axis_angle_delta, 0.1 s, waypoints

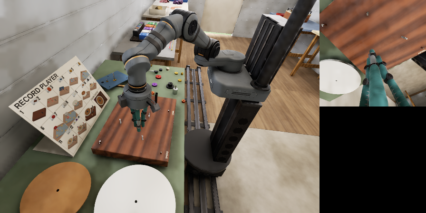R 486 422 121, 0 -1 -100, 15 -99 1, 19. Base. Camera 370 890 651, 5 -75 -66, -99 -12 6

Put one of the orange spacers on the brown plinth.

position: -0.1 1.2 0.0; rotation: 0.92 -0.36 0.14 0.4; gripper: 0.0
base: 0.0 0.0 0.0
